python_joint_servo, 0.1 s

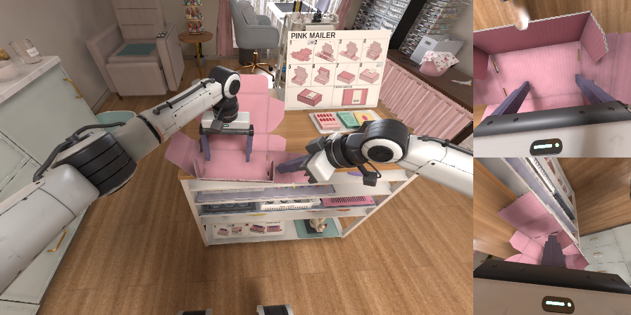R joints 49 61 -59 121 66 -57 8, 483 -155 755, 42 45 -79, -73 69 0, 0. L joints 73 -4 -66 45 60 -94 39, 573 2 715, 1 0 -100, 10 100 0, 120. Torso joints 215. Base. Head -3 48. Camera 147 -4 1182, 67 -4 -74, -5 -100 0
right.servo_j([0.861, 1.057, -1.025, 2.105, 1.153, -0.994, 0.148])
right.gripper.move(0.000)
left.servo_j([1.277, -0.075, -1.158, 0.784, 1.055, -1.649, 0.679])
left.gripper.move(0.120)
torso.move(0.215)
base.move(0.000, 0.000, 0.000)
head.move(-0.053, 0.838)

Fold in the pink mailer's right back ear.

right.servo_j([0.858, 1.111, -1.018, 1.953, 1.369, -0.919, -0.165])
left.servo_j([1.265, -0.079, -1.165, 0.769, 1.051, -1.631, 0.672])
